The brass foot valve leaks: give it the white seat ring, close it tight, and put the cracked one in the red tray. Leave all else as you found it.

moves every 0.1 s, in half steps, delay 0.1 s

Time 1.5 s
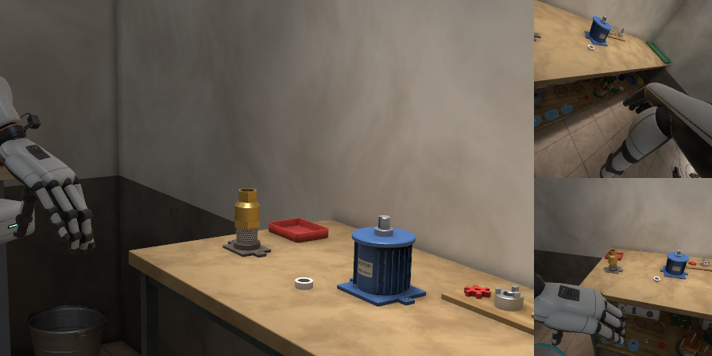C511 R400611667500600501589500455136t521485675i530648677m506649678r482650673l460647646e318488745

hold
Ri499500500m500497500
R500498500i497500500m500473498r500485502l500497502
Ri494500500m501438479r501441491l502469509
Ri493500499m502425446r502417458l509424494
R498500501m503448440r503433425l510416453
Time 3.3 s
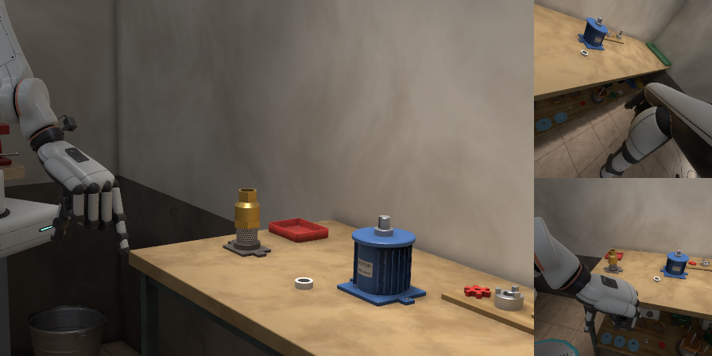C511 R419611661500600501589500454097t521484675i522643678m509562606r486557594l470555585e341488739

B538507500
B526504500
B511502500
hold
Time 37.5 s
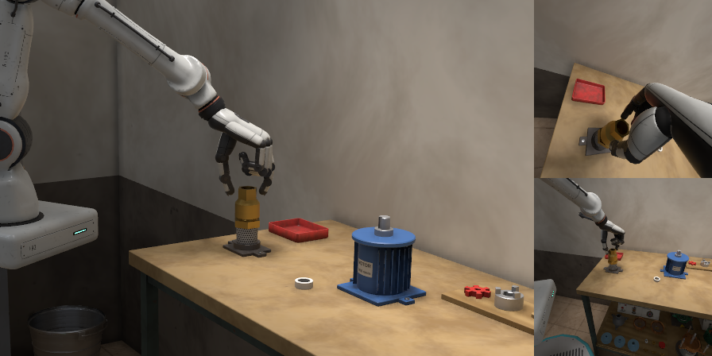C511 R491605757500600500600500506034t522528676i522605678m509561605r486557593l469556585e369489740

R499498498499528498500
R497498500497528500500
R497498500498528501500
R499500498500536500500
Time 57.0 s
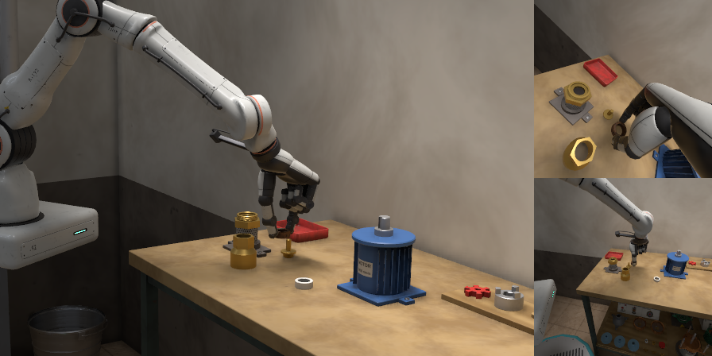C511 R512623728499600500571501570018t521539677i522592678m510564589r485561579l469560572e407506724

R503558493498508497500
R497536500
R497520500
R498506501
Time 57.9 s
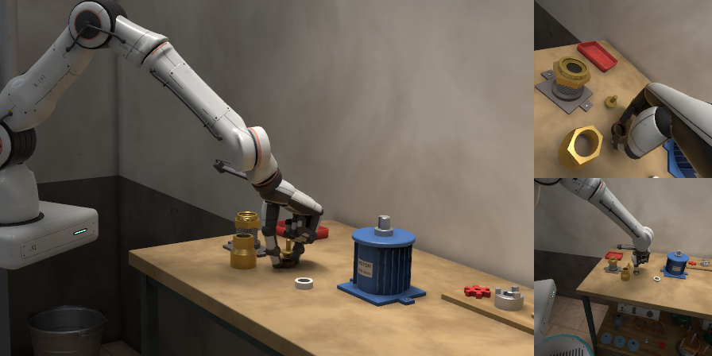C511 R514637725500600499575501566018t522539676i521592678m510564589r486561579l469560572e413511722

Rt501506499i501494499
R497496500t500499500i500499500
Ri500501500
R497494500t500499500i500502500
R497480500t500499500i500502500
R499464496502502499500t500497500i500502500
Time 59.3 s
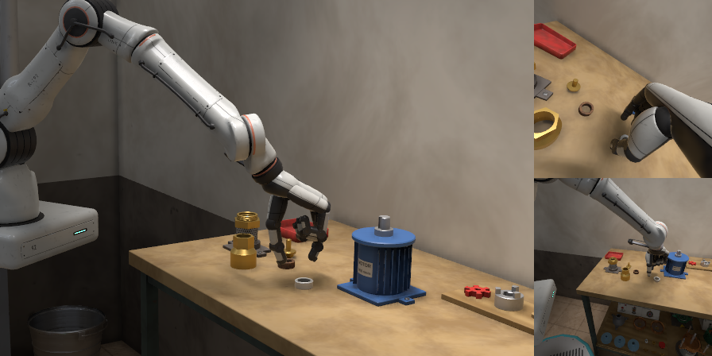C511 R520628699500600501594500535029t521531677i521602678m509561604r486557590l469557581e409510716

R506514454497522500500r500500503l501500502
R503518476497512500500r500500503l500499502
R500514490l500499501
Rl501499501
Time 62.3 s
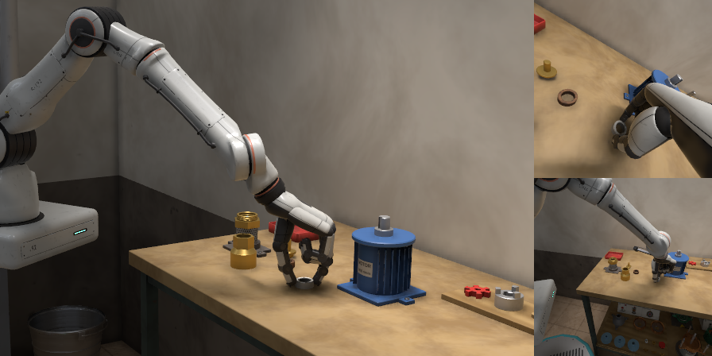C511 R523637690499600500598501522016t522541676i522594678m509562599r486557589l470556580e413515713

R495456506500496500500i501490498m500500496r500501496l500501497
R487438526500486500500m500500496r500501496l500501497
R476434549500478500500m500500496r500501496l500501497
R465442571500474500500m500500496r499501496l500501497
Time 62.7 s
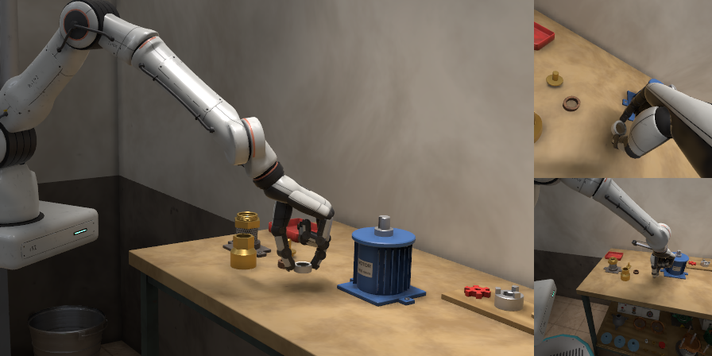C511 R521628694500600499596500528016t522541676i522594678m509562594r486558584l470558575e410511715

R457456584501470502500
R452466595501468502500m500502498r499502498l500501498
R453472597501468502500
R453476597502468503500
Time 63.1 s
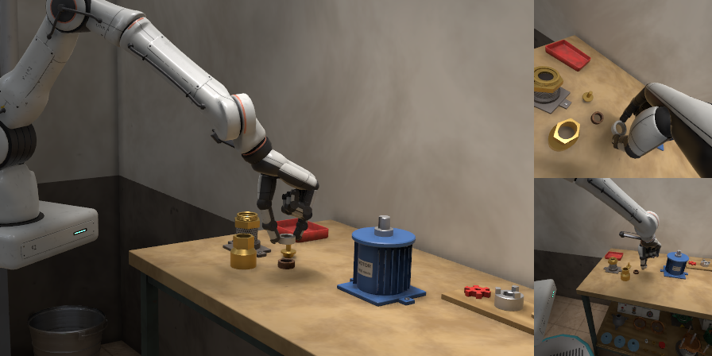C511 R513619710501600499589500546017t522541676i522594678m509563590r486559580l469559573e402503722

R452476598502468503500m500500499r500502499
R452476598502468503500
R452476598504468502500
R452476598504468502500
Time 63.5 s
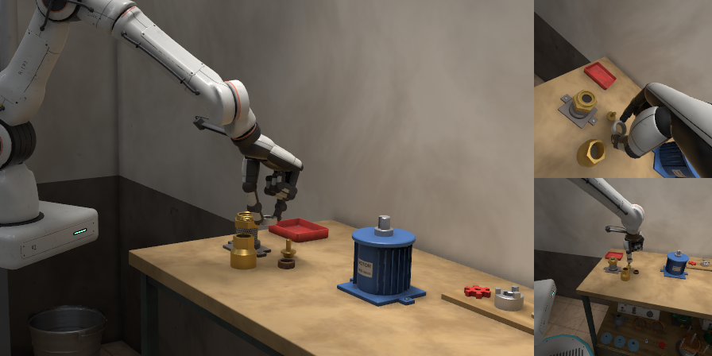C511 R504614731501600498576500565017t522541676i522594678m509564589r486561579l469559572e395498728

R452480595502468503500
R457490584502470503500
R467502568501474502500
R478516542503484500500
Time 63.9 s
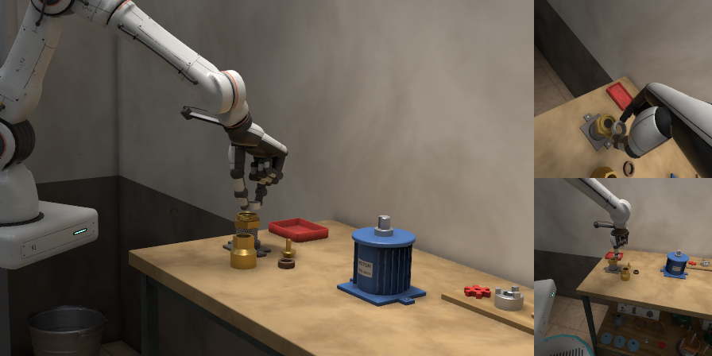C511 R493611753501600499557501582017t522541676i522594678m509564589r486561579l469559572e389495734

R488524521504492502500
R495518506
hold
R497496500
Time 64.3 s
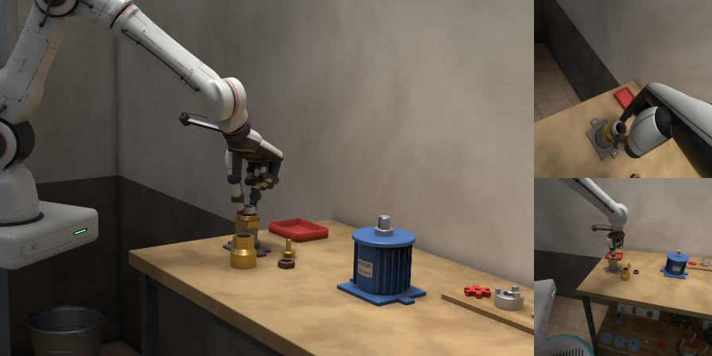C511 R491615757500600500552500586017t522541676i522594678m509564589r486561579l469559572e391495735

hold
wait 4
R498498497
hold
hold
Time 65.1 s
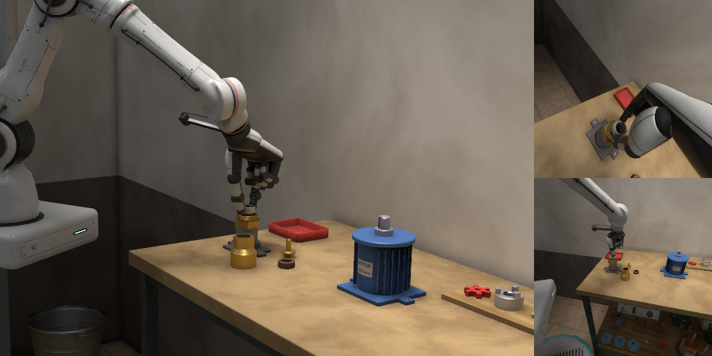C511 R491614757500600500552500586017t522541676i522594678m509564589r486561579l469559572e391495735

R497498500
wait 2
R497502500
R497506500
R497508500
R499508498
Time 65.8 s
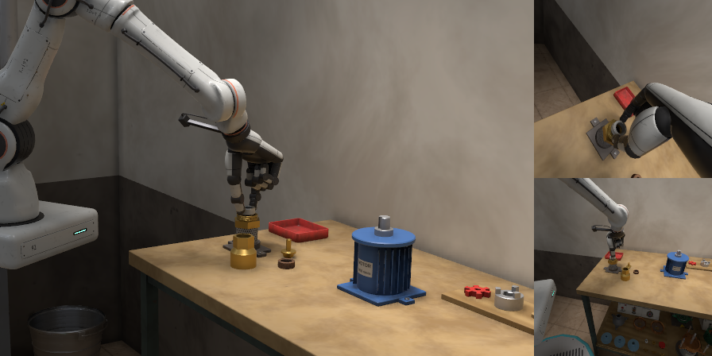C511 R491615757500600500552500586017t522541676i522594678m509564589r486561579l469559572e392495735

hold
hold
hold
hold
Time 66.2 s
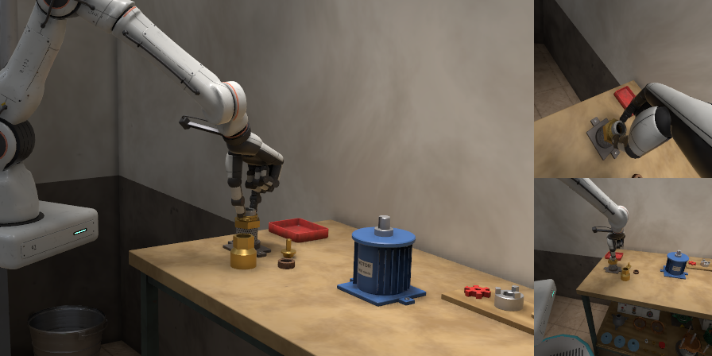C511 R491616757500600500552500585017t521541676i522594678m509564589r486561579l469559572e392496735

hold
Rt500505499i500495499
R497496500t500499500i500499500
Ri500501500
R497494500t500499500i500502500
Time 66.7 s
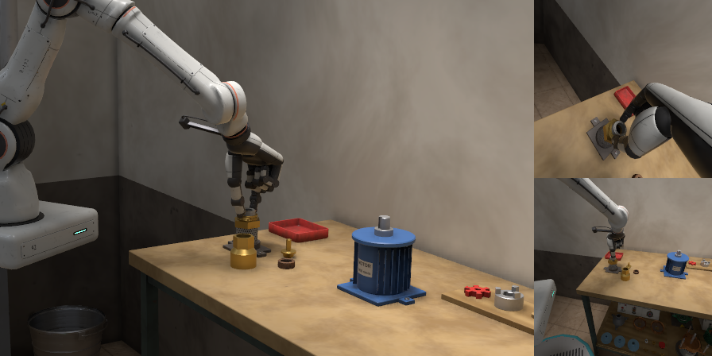C511 R491616757500600500552500586019t521539676i521595678m509564589r486561579l469559572e392496735

R496484498t500499500i500502500
R500472497t500497500i500503500
R511474492t500493500i500505500m500499506r500497504l501498505
R526486484i500504500m500499508r500496505l500498504
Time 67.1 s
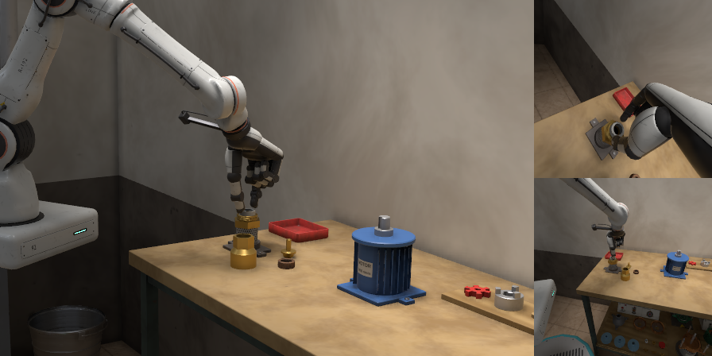C511 R492613757500600500552500586023t521537676i521598678m509564589r486561580l469559572e391495735

R541502475m500500508r500498508l501498508
R555512471t500504500i500497500m500499511r500499511l501498509
R565522464t500507500i500491500
R571526462t500502500i500496500
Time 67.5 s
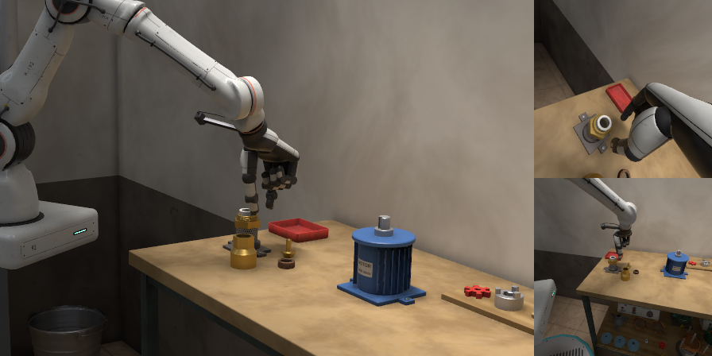C511 R502614751499600500552500586025t521534676i521600678m509562602r486557592l470556583e398499733

R563532465t501504499i501496499m500501500r500500499l501500500
R549536473t500501500i500498500m499501501r500499500l501500500
R527536483t500503500i499497500r500500501
R511530492t500502501r500500501l500500501
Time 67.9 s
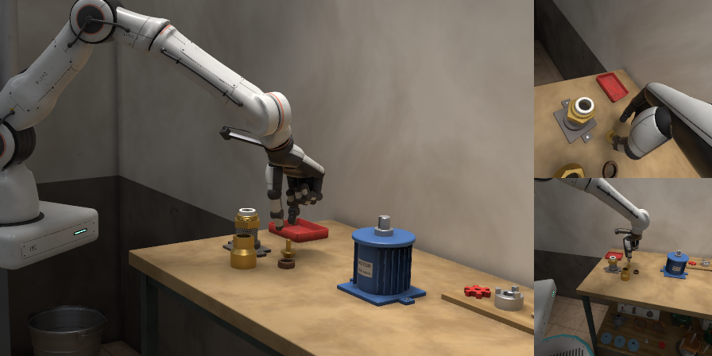C511 R514621745498600500552501586019t521538676i522595678m509562605r486557593l470555584e411509729

R500516497t500503500i500496500
Rt500501500i500499500
Rt500505499i500494499m500500498r500500498l500500498
Rt500501500i500499500m499500500r500500499l501500500
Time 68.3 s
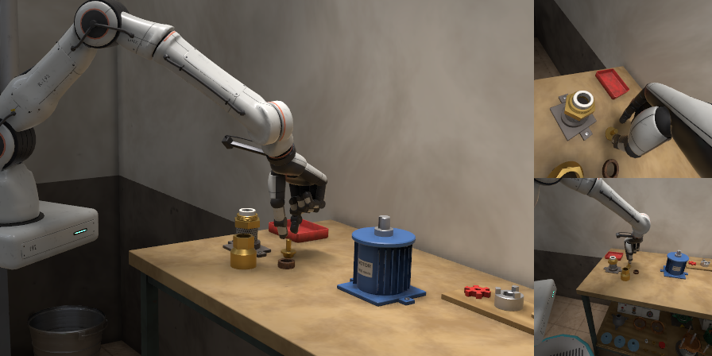C511 R516625744500600500552500586015t521541676i522592678m509562605r486557594l470555585e414511728

Rt500504499i501496499m499500499r500500499l500500499
Rt500500501i501501500m499500501r500500501l500500501
Rt500501500i501498500l500501500
Rt500505499i501495499m500500497r500501497l501501497
R497500500t500501500i500500501m500500501r499500500l501500500
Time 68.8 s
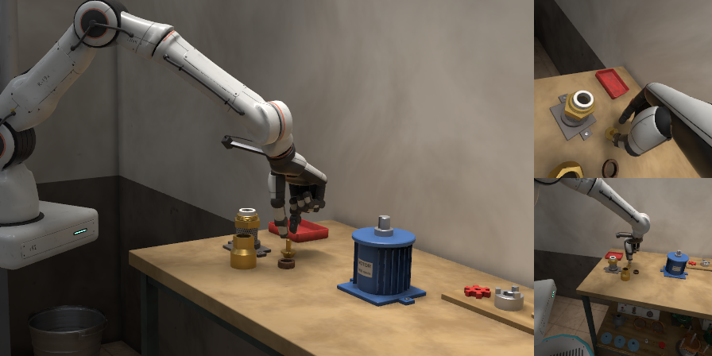C511 R516625744500600500552500586010t522544676i523589678m508562605r486557594l470556584e414511728

R499514498t500501500i500501500m499500501r500500501
R499528498t500503499i500498499m499500499r500500499l500500499
R497532500t500503500i500496500m499500501r500500501l500500501
R497524500t500502501i500499501
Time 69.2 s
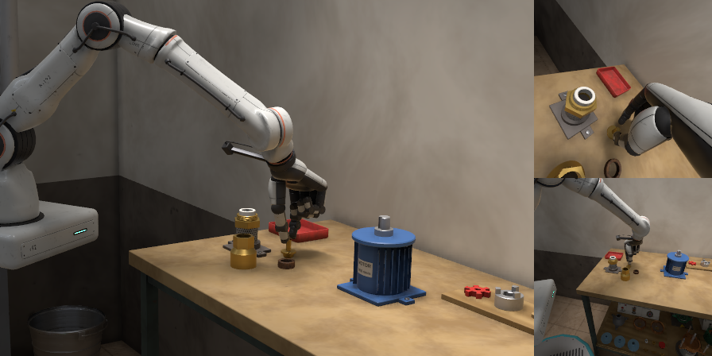C511 R516628744500600500552500586006t522547676i524587677m507562604r486557593l470556584e415512728

R497512500i500499501
Rt500503500i501496500
Rt500505500
Ri501496500
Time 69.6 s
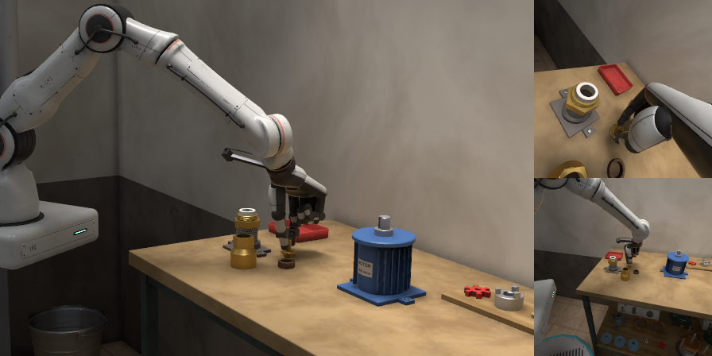C511 R516632744500600500552500586002t522549677i525584678m507562606r486557594l470556585e416513728

Rt500499500i500496500
Rt500502499i499498499m501500499r500500499
Rt500508497i499495497m501500496r500501497l500500497
Rt501513496i500492496m501500495r500500496l501500496
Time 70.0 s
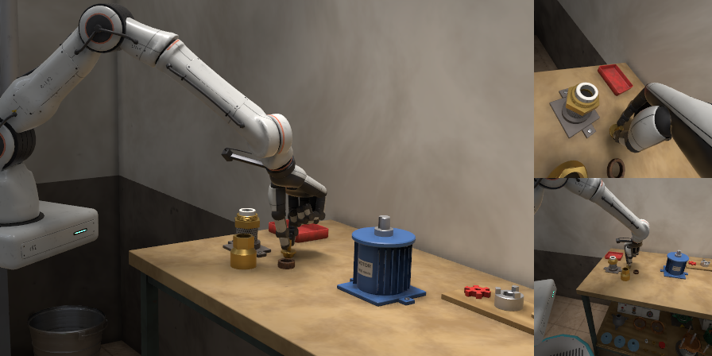C511 R516632744500600500552500586000t521551677i524581678m507562605r486557594l470556585e416513728

Rt501511497i501491497m501500495r500500496l501501496
Rm501500496r500500496l501501496
R497494500t501506498i500494498m500500496r500500496l501501496
R497476500t500503499i499497499m501500496r500501496
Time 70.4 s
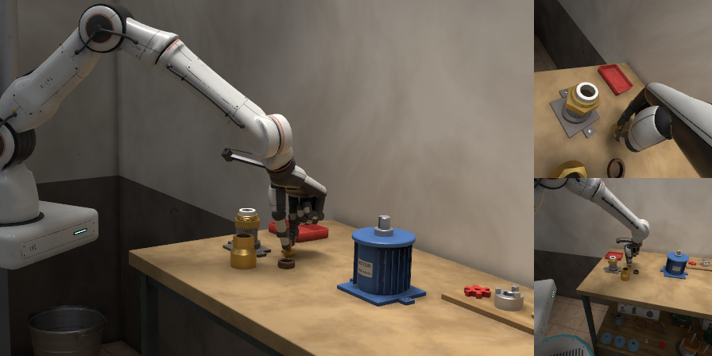C511 R516632744500600500552500586000t521553676i524581678m509562599r486557588l470557579e416513728

R497454500m501500496r500501496l500501497
R494426502i500496499m500500496
R488410504m500501497r499502498
R472404512t501505499i501494499r499502498l500501499
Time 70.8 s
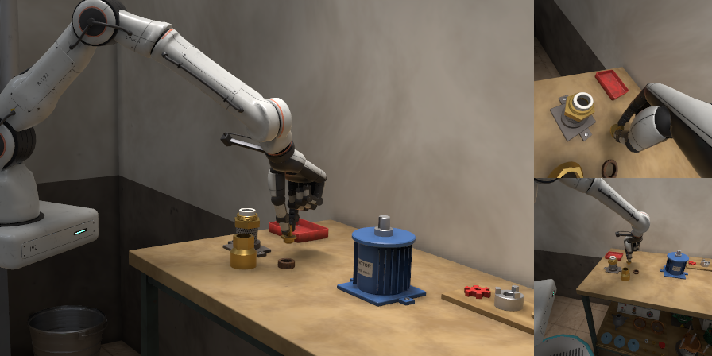C511 R515621745500600500552500585000t521552676i523581678m509562594r486558584l470558575e413510729

R455414522t501507498i501493498m500501498r500502498l500501498
R434436535t501508498m500500497r500501497
R420460542t501509497i501492497m500500497r500501498l500501498
R420482542t501510497i502491497r500501498
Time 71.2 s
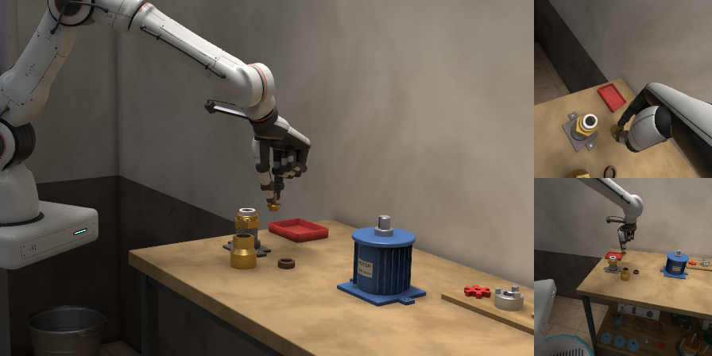C511 R504605750501600500552500585000t521552676i523581678m509564591r486560581l469559573e400500732

R429494535i501491497
R453508524i501491497
R474516511t500510497
R490514503
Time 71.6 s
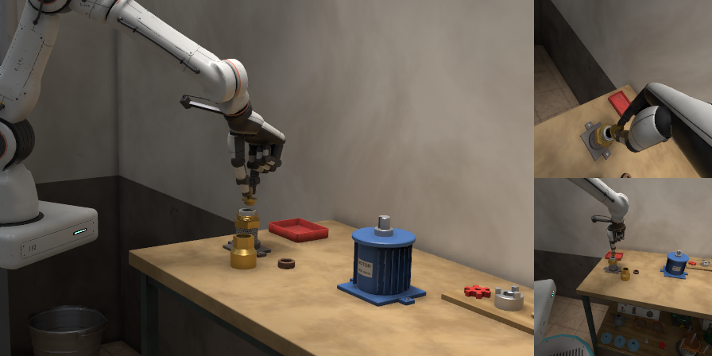C511 R492605757501600500552500585000t521553676i523581678m509563589r486561580l469560572e387494735

hold
hold
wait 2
R496498501
hold
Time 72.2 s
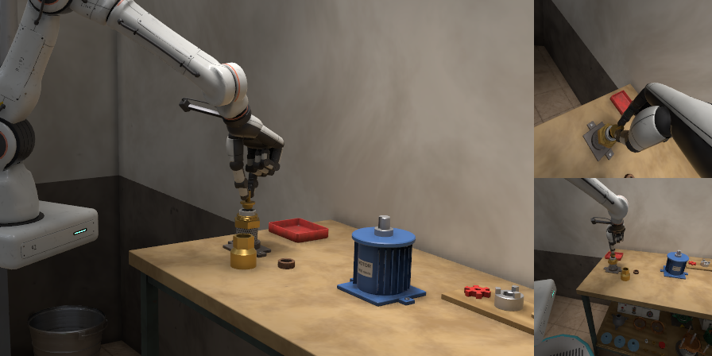C511 R491607757500600500552500586000t520553676i523581678m509563589r486561580l469560572e388494735

R496502501
R497508500
R497510500
R497510500
